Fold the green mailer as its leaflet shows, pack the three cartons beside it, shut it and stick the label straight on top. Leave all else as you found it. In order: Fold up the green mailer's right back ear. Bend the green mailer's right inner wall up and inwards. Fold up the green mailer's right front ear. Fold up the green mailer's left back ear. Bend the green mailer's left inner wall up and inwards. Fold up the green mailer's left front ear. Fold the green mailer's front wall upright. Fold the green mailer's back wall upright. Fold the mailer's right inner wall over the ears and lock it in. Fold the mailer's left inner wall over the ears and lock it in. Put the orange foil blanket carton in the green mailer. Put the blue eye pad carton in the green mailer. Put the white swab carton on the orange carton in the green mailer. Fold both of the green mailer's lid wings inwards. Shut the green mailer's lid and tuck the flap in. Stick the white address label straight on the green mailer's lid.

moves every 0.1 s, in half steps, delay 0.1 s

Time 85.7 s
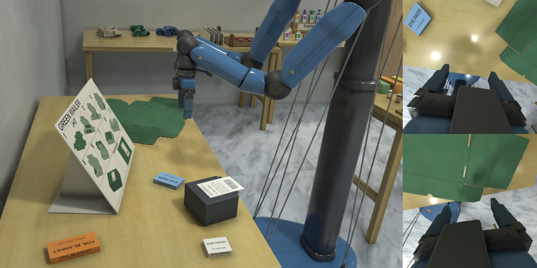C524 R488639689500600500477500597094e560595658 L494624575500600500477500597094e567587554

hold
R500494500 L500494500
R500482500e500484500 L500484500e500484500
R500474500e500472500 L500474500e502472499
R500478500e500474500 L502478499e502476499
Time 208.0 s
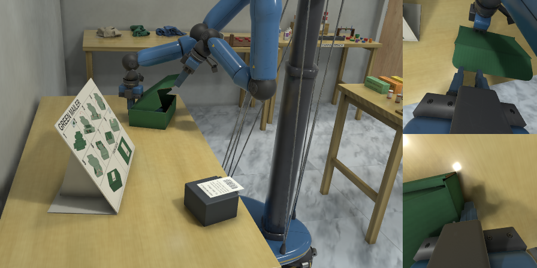C524 R434659649500600500401500513000e505573674 L483619639447584506512500599030e560596576

L482554500501502514500
R506506501 L481554502500500510500
R504508502 L478550502
R504508502 L478544502499500498500
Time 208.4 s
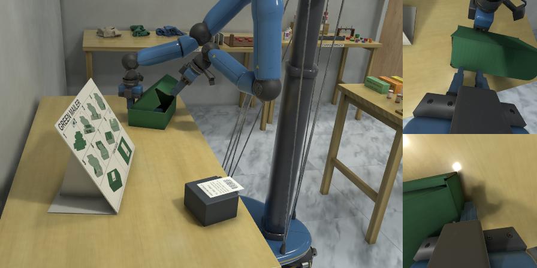C524 R433659649500600500401500513000e504572674 L479629639440579508513500599030e563595572

L481538502498500491500
R500504500502500506500 L481530502500500487500
R494502499504500517500 L481520502499500486500
R488498502503500526500 L487512500498500488500
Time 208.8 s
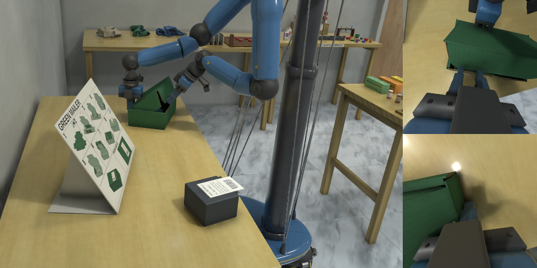C524 R433659650498600500401498513000e505573674 L475638640444582508513500599030e561596576

R490498503504500533500 L493508501499500493500
R490500503505500537500 L498512501
R490500503505500535500 L501516502
R488498502504500533500 L503514500
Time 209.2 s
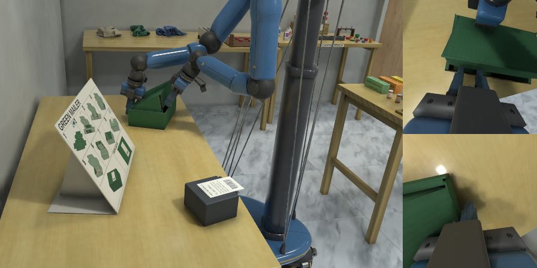C524 R430657650473596503405473513000e519583677 L474641640449586507513500599030e559596579

R491498502505498532500 L503510500
R491500502504498530500 L503508500
R494500502503500526500 L503508500
R494500502503500526500 L504506499
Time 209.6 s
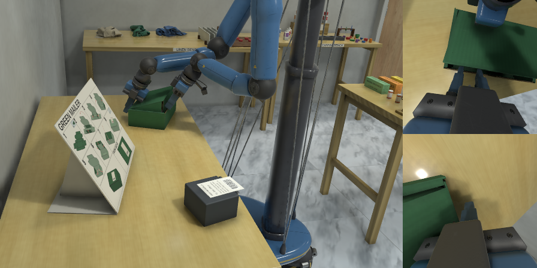C524 R427655650456589506411455512000e525587678 L475643640449586507513500599030e560596578

R494502502503500523500 L504500499
R496500501503500523500 L514492491
R494498502503500526500 L531486477
R494496502504500527500 L539480453
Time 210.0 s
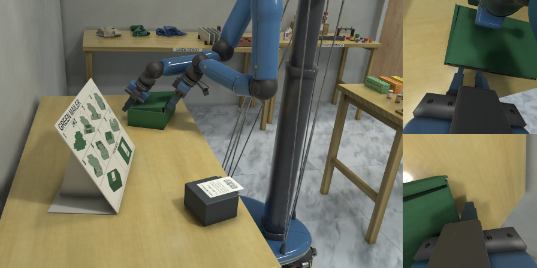C524 R426654650442581508420442511000e530589679 L477643639449586507513500599030e562596577

R494494502504500527500 L536476424500500500510
R496496501502500522500 L512466417504494502500
R498500501502500512500 L481452430511482504500
R494494502 L461440434518474503500
